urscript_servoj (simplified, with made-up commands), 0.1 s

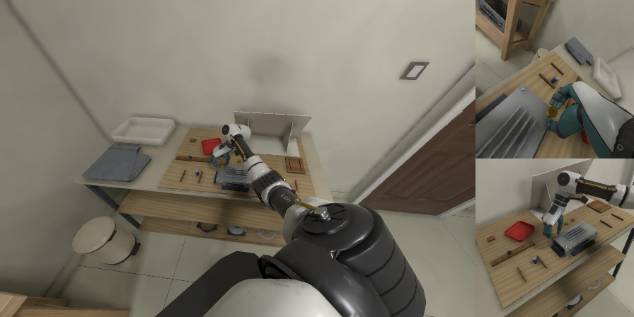R joints 37 24 62 52 -84 -63, 558 -351 80, 0 -1 -100, 60 80 -1, 27, tips 15 26 124, 24 69 125, 6 68 124, -10 43 57, -22 41 52. Torso joints 414. Base. Head -39 45. Camera 58 -56 719, 54 -44 -72, -63 -78 0
servoj([0.6435, 0.4240, 1.0890, 0.9111, -1.4627, -1.0980])
rq_move(182)
set_thumb([0.015, 0.026, 0.124])
set_index([0.024, 0.069, 0.125])
set_middle([0.006, 0.068, 0.124])
set_ring([-0.010, 0.043, 0.057])
set_little([-0.022, 0.041, 0.052])
set_torso([0.414])
set_base([0.000, 0.000, 0.0000])
set_head([-0.6806, 0.7923])

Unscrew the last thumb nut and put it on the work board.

servoj([0.4835, 0.4172, 1.3263, 0.7681, -1.2997, -0.6558])
rq_move(171)
set_thumb([0.015, 0.024, 0.125])
set_index([0.024, 0.070, 0.126])
set_middle([0.007, 0.070, 0.125])
set_ring([-0.010, 0.041, 0.064])
set_little([-0.021, 0.039, 0.057])
set_base([0.000, 0.000, 0.0002])
